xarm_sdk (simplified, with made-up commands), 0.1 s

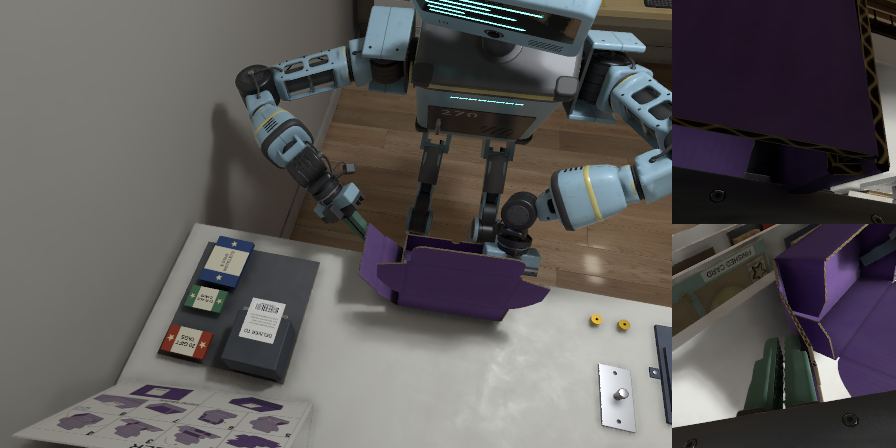R 487 -219 912, 27 68 -68, -1 71 71, 4. L 550 104 842, 58 2 -81, -5 100 0, 9. Base. Camera 1036 -83 1812, -52 -20 -83, -24 97 -7
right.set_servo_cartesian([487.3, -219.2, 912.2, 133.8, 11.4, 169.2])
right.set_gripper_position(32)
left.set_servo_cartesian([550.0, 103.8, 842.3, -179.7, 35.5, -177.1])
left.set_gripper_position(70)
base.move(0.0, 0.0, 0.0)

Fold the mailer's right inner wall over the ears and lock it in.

right.set_servo_cartesian([501.7, -190.2, 917.0, 131.5, 7.7, 172.3])
right.set_gripper_position(297)
left.set_servo_cartesian([553.1, 105.4, 827.3, -180.3, 38.0, -178.9])
left.set_gripper_position(0)
